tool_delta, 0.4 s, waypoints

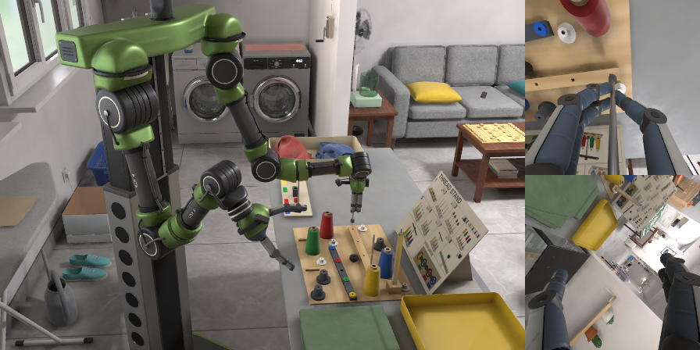R 75 702 1061, 84 50 22, 19 -65 74, 126, tips 0 -75 146, 12 74 147, -12 74 147. L 359 1019 1731, 0 100 0, 15 0 99, 0, tips 0 6 145, 12 -8 147, -12 -4 145. Base. Camera 1932, 0 45 89, 100 0 0

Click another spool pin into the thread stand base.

R500500500i500500500m500500500 L600618476500500500501t500492496i500509496m500502499 B500500500
